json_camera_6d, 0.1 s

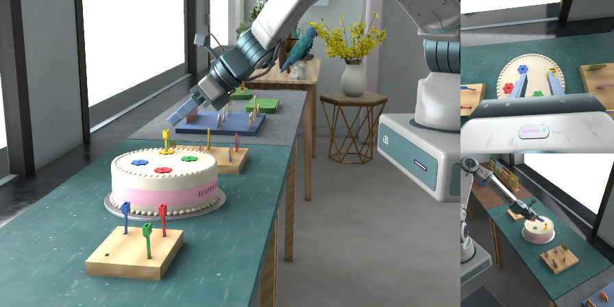R -110 -76 1269, -74 60 29, 17 -25 95, 42. Camera 429, 0 -97 -26
{"arm": {"position": [-0.110, -0.076, 1.269], "rotation": [-0.646, -0.758, -0.089, 0.166, -0.254, 0.953], "gripper": 0.042}}

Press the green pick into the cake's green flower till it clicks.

{"arm": {"position": [-0.102, -0.065, 1.216], "rotation": [-0.653, -0.752, -0.088, 0.166, -0.255, 0.952], "gripper": 0.042}}
